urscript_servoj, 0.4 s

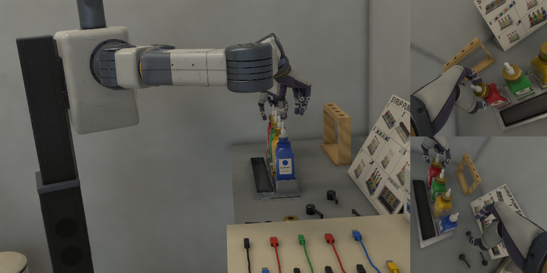R joints 88 55 -88 113 64 -63 45, 560 -180 273, 0 0 -100, 94 33 0, 49, tips 15 15 124, 24 79 125, 6 79 125, -10 40 66, -21 39 59. L joints 80 37 -91 85 61 -52 37, 668 137 187, 0 0 -100, -94 35 0, 46, tips 15 -16 124, 24 -77 125, 6 -77 125, -10 -41 64, -22 -40 58. Torso joints 730. Base. Camera -142 -1372 587, 32 91 -26, 93 -36 -9
servoj([1.5371, 0.9560, -1.5388, 1.9778, 1.1111, -1.0960, 0.7889]) # right
rq_move(124) # right
set_thumb([0.015, 0.015, 0.124]) # right
set_index([0.024, 0.079, 0.125]) # right
set_middle([0.006, 0.079, 0.125]) # right
set_ring([-0.010, 0.040, 0.066]) # right
set_little([-0.021, 0.039, 0.059]) # right
servoj([1.4048, 0.6399, -1.5810, 1.4816, 1.0704, -0.9000, 0.6444]) # left
rq_move(132) # left
set_thumb([0.015, -0.016, 0.124]) # left
set_index([0.024, -0.077, 0.125]) # left
set_middle([0.006, -0.077, 0.125]) # left
set_ring([-0.010, -0.041, 0.064]) # left
set_little([-0.022, -0.040, 0.058]) # left
set_torso([0.730])
set_base([0.000, 0.000, 0.0000])

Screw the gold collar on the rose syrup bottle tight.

servoj([1.5353, 0.9561, -1.5398, 1.9772, 1.1089, -1.0937, 0.7890]) # right
rq_move(125) # right
set_middle([0.006, 0.080, 0.125]) # right
servoj([1.3809, 0.4636, -1.5511, 1.4479, 0.7616, -1.4217, 1.5087]) # left
rq_move(133) # left
set_thumb([0.016, -0.016, 0.124]) # left
set_index([0.024, -0.078, 0.125]) # left
set_middle([0.007, -0.077, 0.125]) # left
set_ring([-0.010, -0.040, 0.066]) # left
set_little([-0.021, -0.039, 0.059]) # left
set_torso([0.731])
set_base([0.000, 0.000, 0.0002])
